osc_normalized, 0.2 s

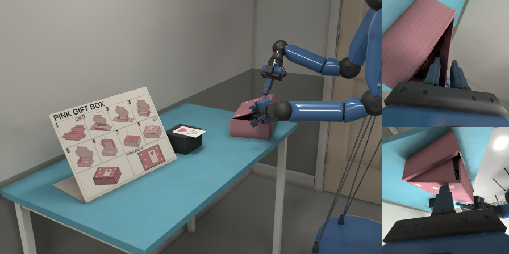R 534 -83 143, 11 58 -81, -98 19 0, 0. L 527 107 112, 70 -66 -29, 38 0 92, 26. Base. Camera 16 1783 697, 41 -84 -35, -90 -43 -2

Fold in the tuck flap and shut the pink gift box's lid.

[0.000, 0.000, 0.000, 0.000, 0.000, 0.000, 0.99, -0.004, 0.005, 0.004, 0.000, 0.000, 0.000, 0.45, 0.000, 0.000, 0.000]
